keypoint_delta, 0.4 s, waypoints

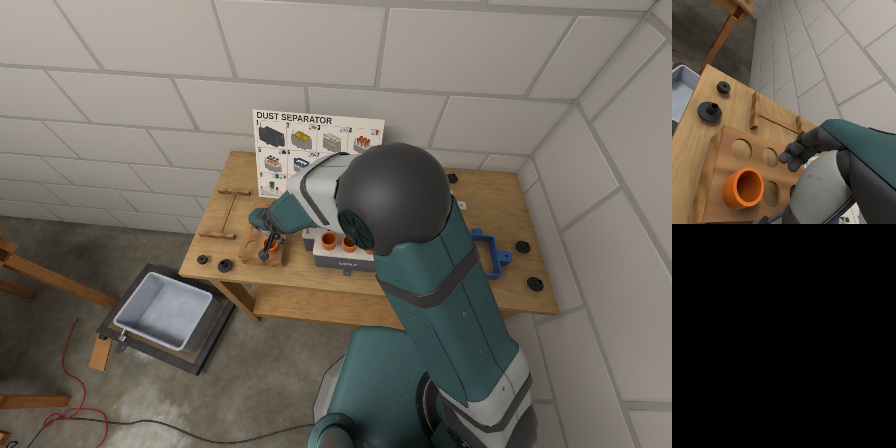R -186 685 390, 7 99 8, -78 1 63, 67, tips 15 5 124, 21 88 125, 4 88 125. Base. Head 21 58. Camera 826, 0 85 53, 100 0 0

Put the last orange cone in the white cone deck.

R486529495495500504502499498t500501500i500500500m500499500 B500500500 E499500
